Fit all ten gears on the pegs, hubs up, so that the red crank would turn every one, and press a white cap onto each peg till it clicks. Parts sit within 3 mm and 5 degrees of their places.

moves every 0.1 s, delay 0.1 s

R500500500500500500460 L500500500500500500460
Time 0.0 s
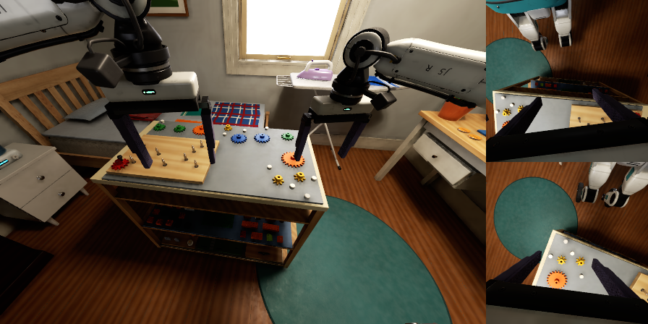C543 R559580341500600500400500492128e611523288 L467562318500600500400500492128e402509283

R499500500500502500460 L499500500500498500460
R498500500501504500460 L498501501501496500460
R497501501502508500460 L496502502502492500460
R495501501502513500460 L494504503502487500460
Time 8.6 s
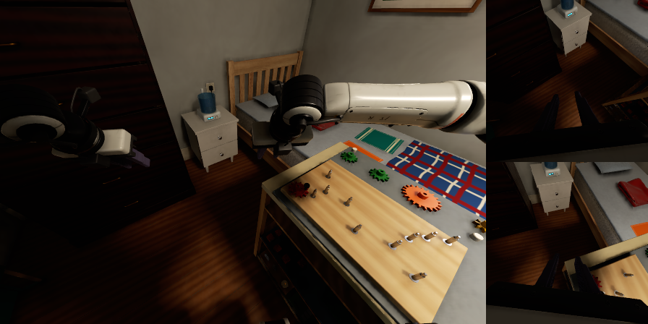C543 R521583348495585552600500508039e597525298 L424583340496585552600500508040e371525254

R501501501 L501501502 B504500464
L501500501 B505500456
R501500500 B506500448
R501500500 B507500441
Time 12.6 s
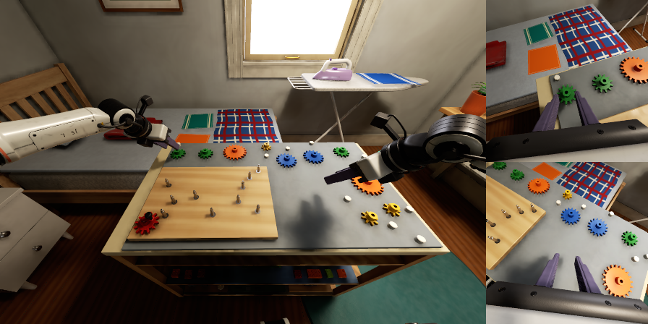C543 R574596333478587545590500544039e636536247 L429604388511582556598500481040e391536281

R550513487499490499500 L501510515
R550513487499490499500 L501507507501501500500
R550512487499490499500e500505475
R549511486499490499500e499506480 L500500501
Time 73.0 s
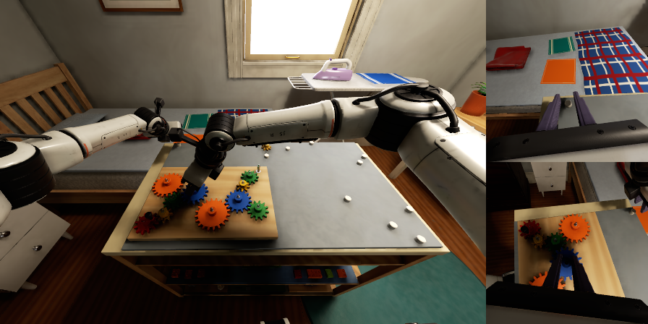C543 R460604331456588516533500594024e563530308 L426609411494572569600500508033e413543293

R500507500
R500513500
R501512500
R501508499
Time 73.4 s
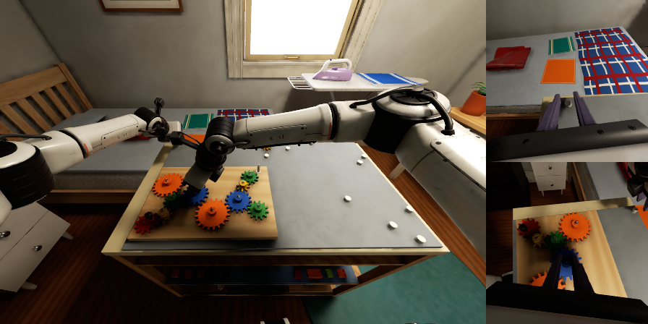C543 R460607331456588516533500594024e563532308 L426609411494572569600500508033e413543293

hold
R501502500
R501501500499500500500 L500500500
hold
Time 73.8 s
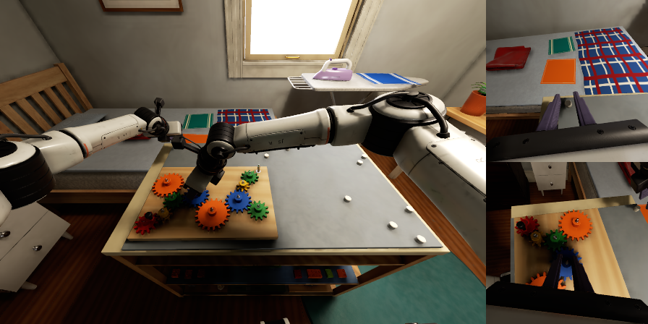C543 R460609331456588516533500594024e562533308 L426609411494572569600500508033e413543293

hold
R501501500500500500510
R501501500500500500509
hold
hold
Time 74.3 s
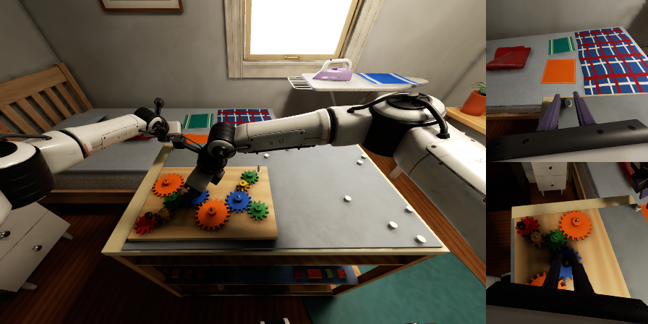C543 R460609331455588515533500594026e563533308 L426609411494572569600500508033e413544293

hold
R499499499
R499497500
R501486502
R504476505500502500500
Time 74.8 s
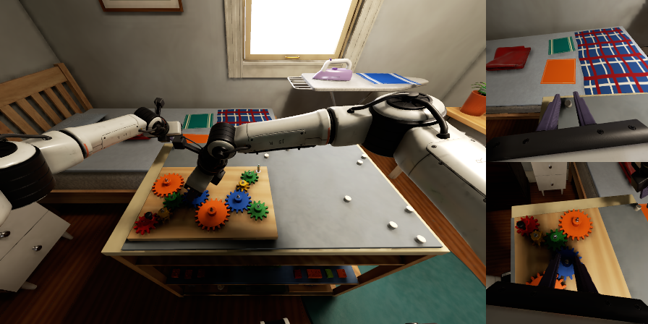C543 R460609331455588515533500594033e563533308 L426609411494572569600500508033e413544293

R512474512500504500500
R520477522501506501500
R528483532501509502500e523491497
R534490538500511502507e525493496
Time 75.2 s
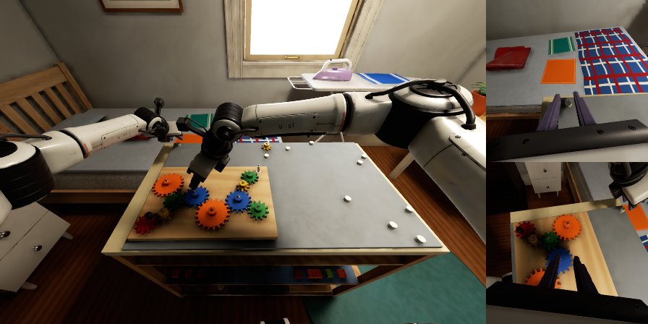C543 R466599337456588519538500592033e568528307 L426609411494572569600500508033e413544293

R536496540500512502500e524499496
R536501541501512502500
R537506541502512501500
R537509540502512501500
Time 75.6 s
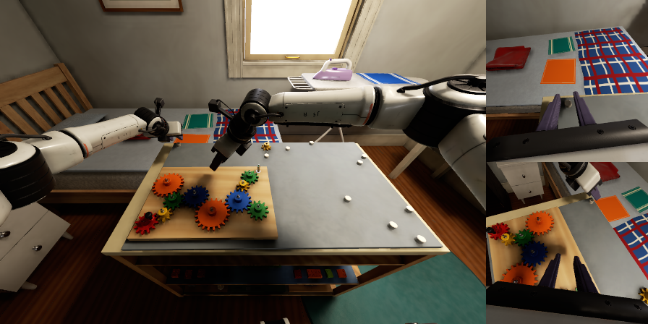C543 R481596354457586527554501584040e578527305 L426609411494572569600500508033e413544293

R536511540501512502500
R537513540501512502500
R537514540502512501500
R537515540502512501500
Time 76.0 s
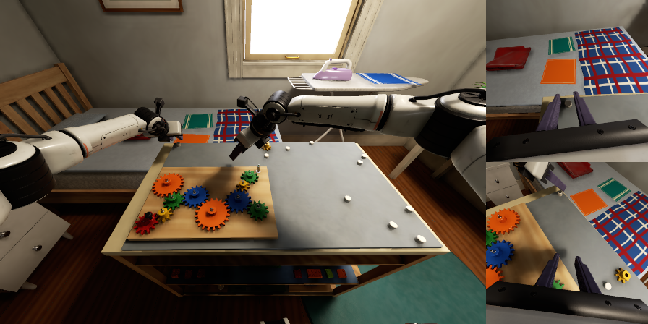C543 R498601371460585536568501573040e585532304 L425609411494572569600500508033e413543293

R537514541502512501500
R537512541502512501500
R536509539503512501500
R534506538503511501500
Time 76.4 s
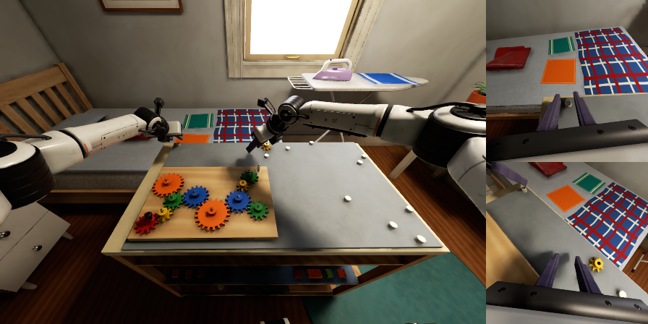C543 R515607389466583544580501560040e586537303 L425609411494572569600500508033e413543293

R529503532502509501500
R522500524502507501500
R512499514501505500500
R505498507
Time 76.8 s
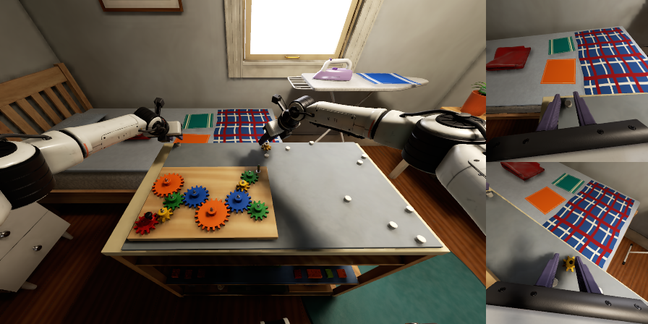C543 R528609402472581551588501548040e585540304 L425609411494572569600500508033e413543293

hold
hold
R500499500
hold
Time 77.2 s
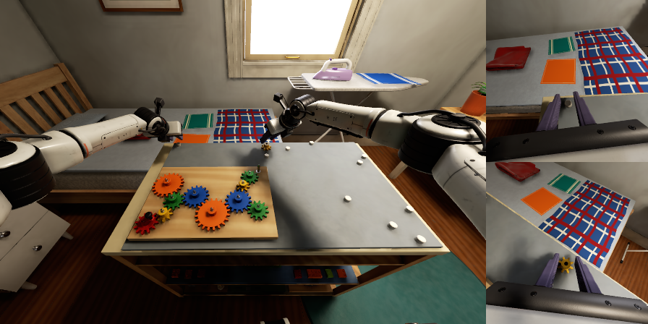C543 R529608404473581552589500546040e584540304 L425609411494572569600500508033e413543293

hold
hold
R500509500
R500517500501501500500
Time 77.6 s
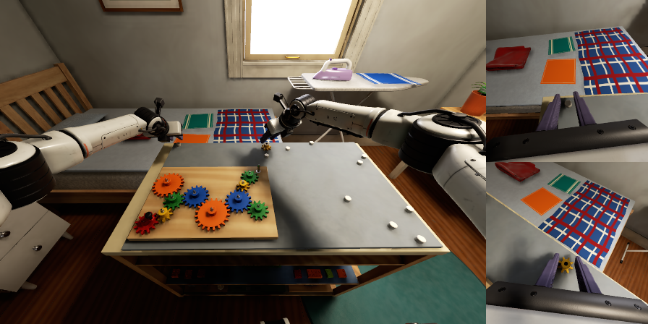C543 R529608404473581552589500546040e584540304 L426609411494572569600500508033e413543293

R500516500
R500510499
hold
hold
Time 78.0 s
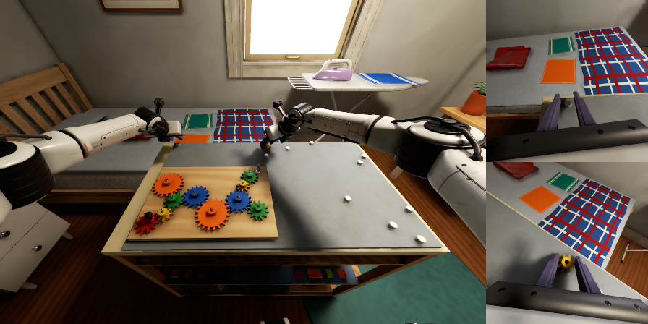C543 R529614404473581553589500545040e583543304 L425609411494572569600500508033e413543293

hold
R500500500500500500460
hold
hold
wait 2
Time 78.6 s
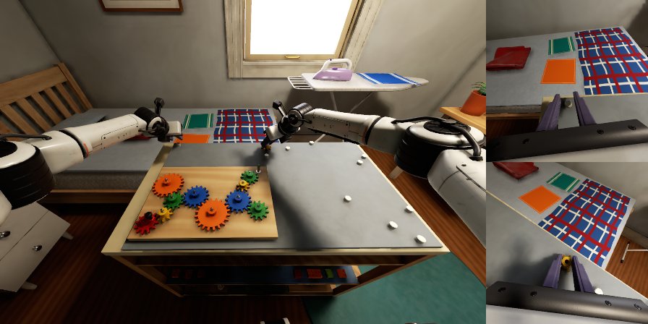C543 R529614404473581553589500545023e583543304 L425609411494572569600500508033e413543293

hold
R500496497
R498488493e507488499
R496481485500502500500
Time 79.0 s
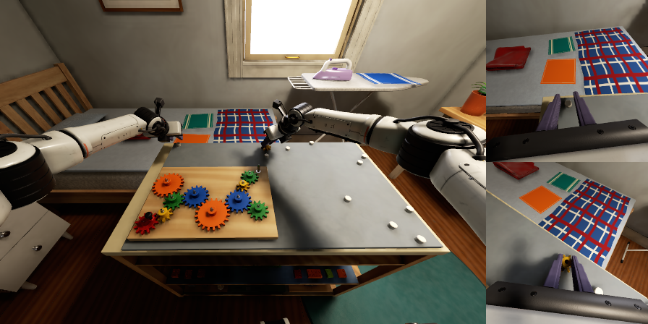C543 R529613403473581553589500545022e584543304 L425609411494572569600500508033e413543293

R492480474499503500500
R491480466499504500500
R489481461499504500500
R488482458499504500500
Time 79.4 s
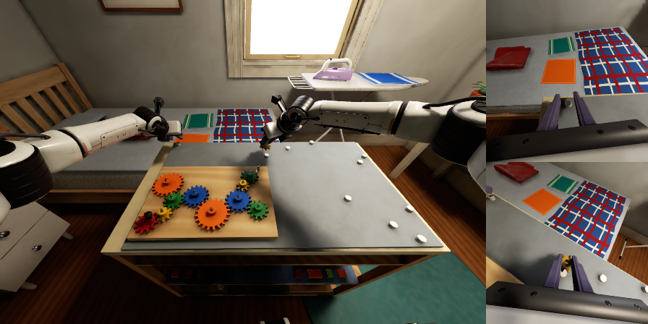C543 R526604391476581554591500541022e591533302 L425609411494572569600500508033e413543293

R488485458499504500500
R488488459499504500500
R488491460500505500500
R489495464500504500500e502491498
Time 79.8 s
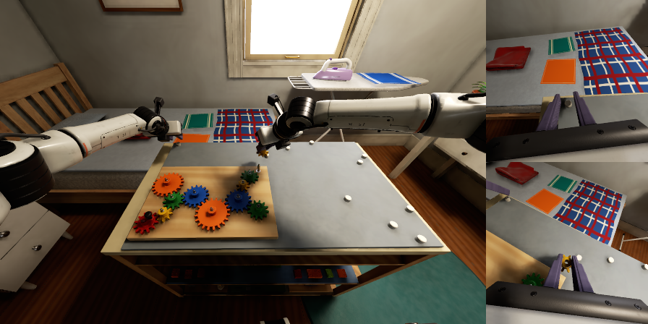C543 R520597373479581556594500535022e597527298 L425609411494572569600500508033e413543293

R491499471499503500500
R494502480499502500500
R497504490
R498504496
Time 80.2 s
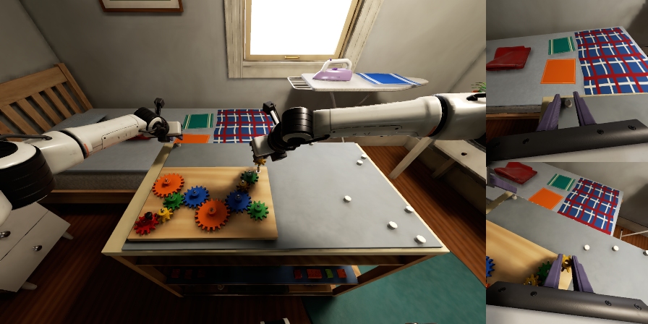C543 R517598362482581556595500531022e597525298 L425609411494572569600500508033e413544293

hold
hold
hold
R501503501
R501507501
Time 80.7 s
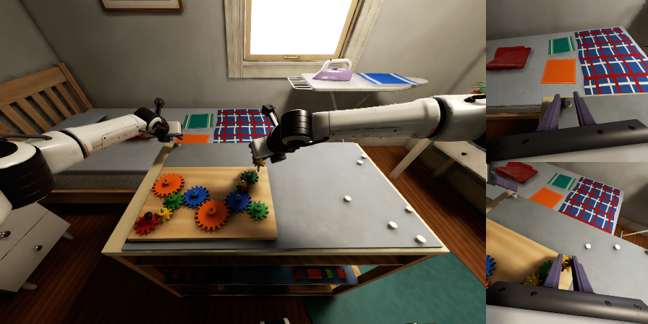C543 R516598361482581556595500531022e597526298 L426609411494572569600500508033e413544293

R500509501
R500508500
R500508500500499500500
R500508500
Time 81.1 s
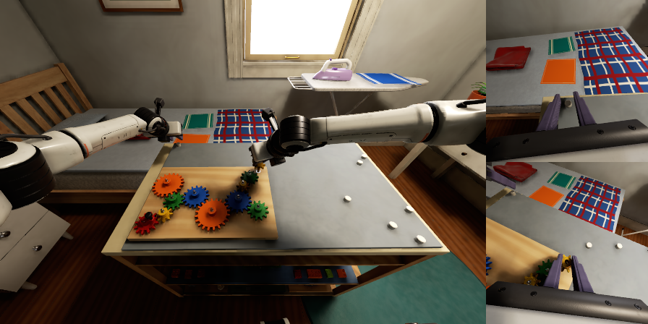C543 R516602361482581556595500531022e597527298 L426609411494572569600500508033e413544293

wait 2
R500500500
hold
L501500500
L504500497500499500500
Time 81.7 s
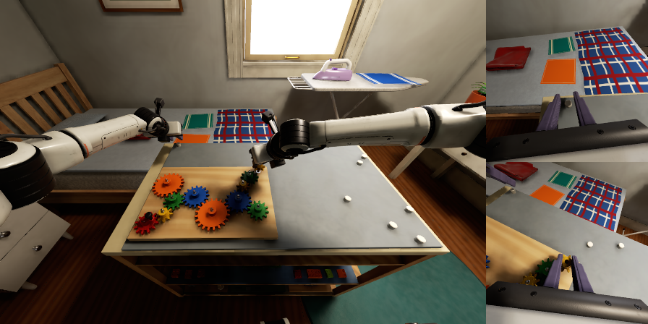C543 R516604361481581556595500532022e597529298 L425609411494572569600500508033e413544293

L507500495500498500500
L507499495500497500500
L506500495500497500500
L504500497
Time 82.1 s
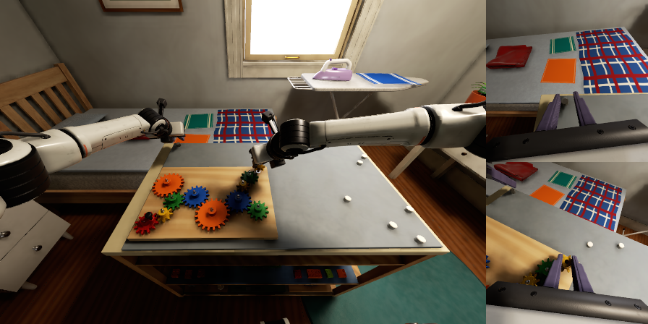C543 R516604361481581556595500532022e597529298 L428609409492572569599500512033e412542293

L501500499
hold
hold
R500506500
R500512500
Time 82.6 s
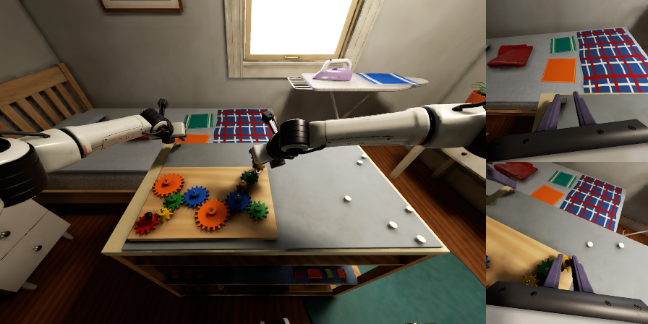C543 R516604361481581556595500532022e597529298 L429609409491572569599500513033e412542293

R500513500
R500509500500500500511
R500505500
hold
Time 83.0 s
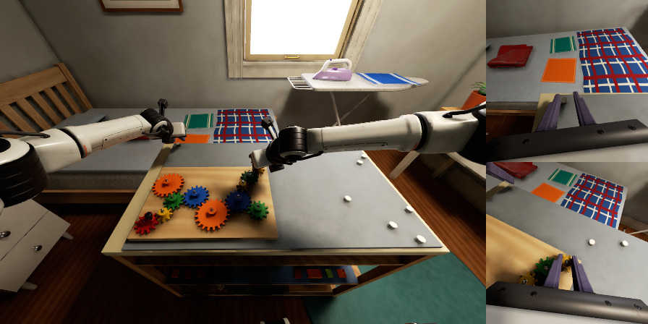C543 R516608361481581556595500532022e596531299 L429609409491572569599500513033e412542293

hold
R500499500
R500495500
R500489500e500490499
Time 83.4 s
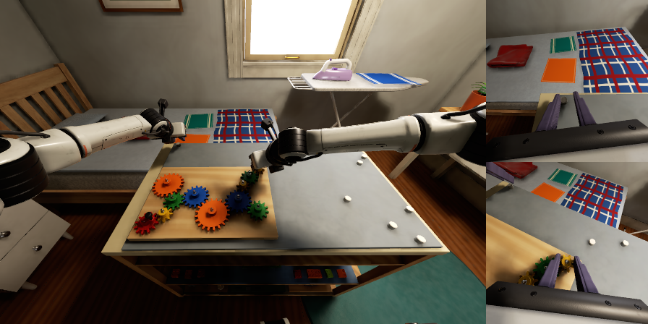C543 R516609361481581556595500532033e596532299 L429609409491572569599500512033e412542293

R501485500
R504484500
R513485502499501500500
R524486504
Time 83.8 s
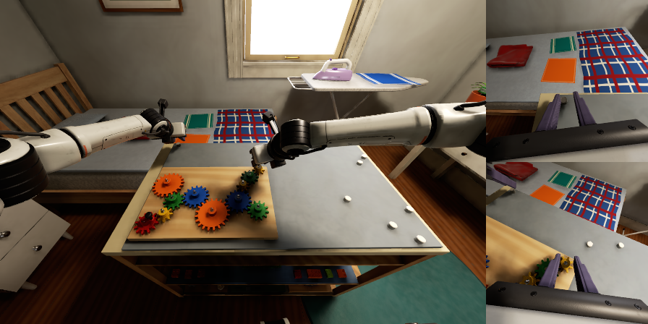C543 R517603361481581556595500532033e597528298 L429609409491572569599500512033e412542293

R537489506499502499500
R548492507498502499500
R553495508498502499500e532498475
R554498508498502499500e529500475
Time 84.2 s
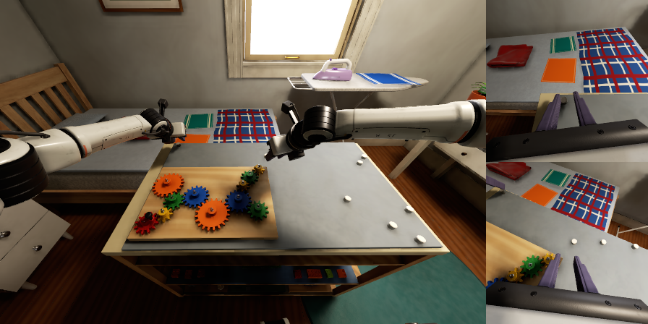C543 R533598363483582555596500529033e608526291 L429609409491572569599500512033e412542293

R554501508498502499500e525501476
R554502508498502499500
R554504508498503499500
R554506508498503500500
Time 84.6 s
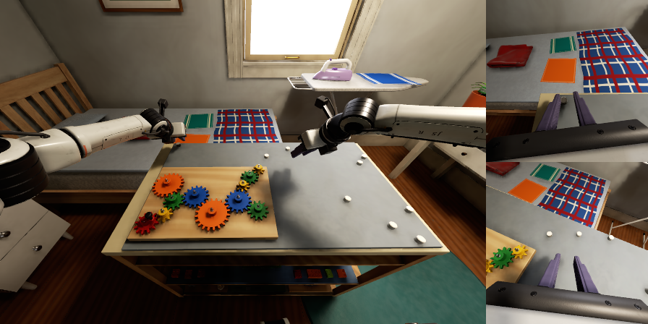C543 R557598366486584553596500527033e619527280 L429609409491572569599500512033e412542293

R554507508498502500500
R554508508498502499500
R554509508498503499500
R554509508498503499500e506501490
